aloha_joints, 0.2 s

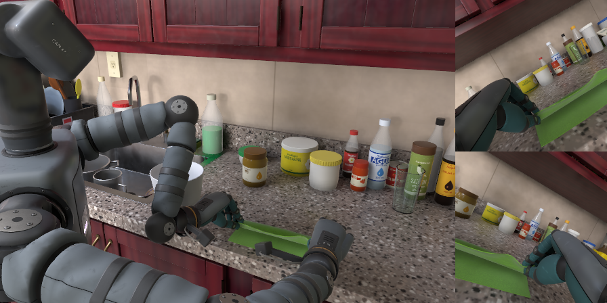R joints 81 39 -106 79 -124 -15 -140, 596 -29 973, 36 59 -72, 60 44 67, 0, tips 13 39 125, 22 48 125, 4 49 126, -12 46 122, -27 49 110. L joints 107 0 -140 125 45 -116 169, 445 111 974, 64 26 -73, -59 -45 -67, 0, tips 15 -36 126, 21 -51 126, 4 -49 126, -13 -47 122, -28 -49 110. Torso joints 739. Camera 207 -602 1448, 27 89 -36, 96 -29 0
[1.864, -0.003, -2.439, 2.178, 0.777, -2.020, 2.956, 0.00, 0.015, -0.036, 0.126, 0.021, -0.051, 0.126, 0.004, -0.049, 0.126, -0.013, -0.047, 0.122, -0.028, -0.049, 0.110, 1.415, 0.680, -1.847, 1.372, -2.159, -0.253, -2.447, 0.00, 0.013, 0.039, 0.125, 0.022, 0.048, 0.125, 0.004, 0.049, 0.126, -0.012, 0.046, 0.122, -0.027, 0.049, 0.110, 0.739]

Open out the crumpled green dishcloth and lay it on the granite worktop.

[1.866, -0.002, -2.434, 2.179, 0.778, -2.017, 2.950, 0.00, 0.016, -0.050, 0.122, 0.021, -0.046, 0.124, 0.004, -0.044, 0.124, -0.013, -0.048, 0.122, -0.028, -0.049, 0.110, 1.417, 0.679, -1.850, 1.369, -2.160, -0.258, -2.442, 0.00, 0.016, 0.049, 0.122, 0.021, 0.044, 0.123, 0.004, 0.045, 0.125, -0.012, 0.047, 0.122, -0.027, 0.049, 0.110, 0.739]
